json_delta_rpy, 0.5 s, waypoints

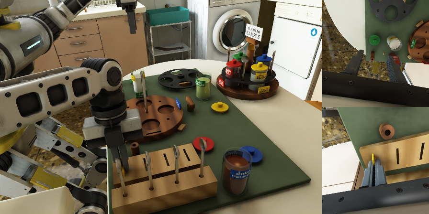R 364 -291 44, 2 -13 -99, 98 18 0, 3. L 385 202 234, 0 0 -100, 0 -100 0, 52. Base. Camera 464 -627 400, -1 85 -53, 100 -5 -8

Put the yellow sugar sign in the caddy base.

{"right": {"position": {"x": 14.0, "y": 21.5, "z": 43.0}, "rotation": {"roll": -0.1, "pitch": 0.1, "yaw": 17.2}, "grip": 0.00}, "left": {"position": {"x": -0.1, "y": 0.0, "z": 0.0}, "rotation": {"roll": -0.1, "pitch": -0.1, "yaw": 0.0}}, "base": {"forward": -0.1, "left": 0.0, "turn_left": 0.0}}
